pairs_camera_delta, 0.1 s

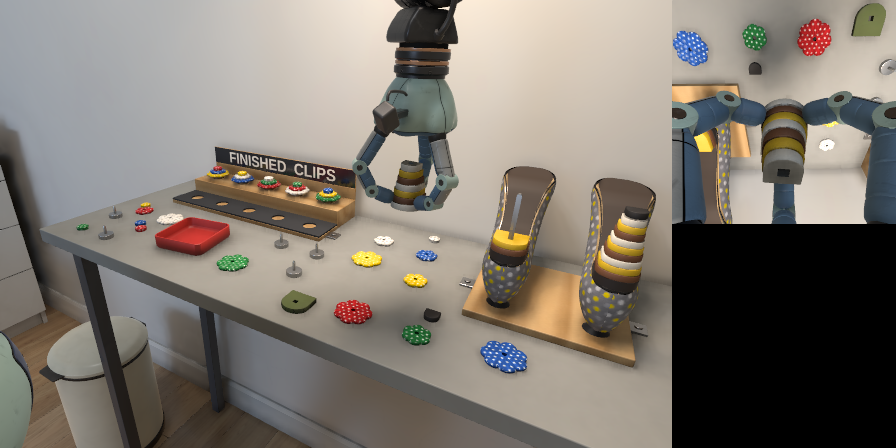R 89 -27 510, -3 92 40, -50 -36 79, 33, tips 0 -25 132, 22 12 132, -21 12 132. Base. Camera 1136, 2 -92 -40

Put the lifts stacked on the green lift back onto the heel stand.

position x=+47 y=-22 z=-10 rotation rx=+0.0 ry=+0.1 rz=-0.2 grip=-15 thumb thumb_x=+0 thumb_y=+7 thumb_z=-4 index index_x=-11 index_y=-6 index_z=-6 middle middle_x=+11 middle_y=-6 middle_z=-6 | base forward=+0 left=+0 turn_left=+0.0
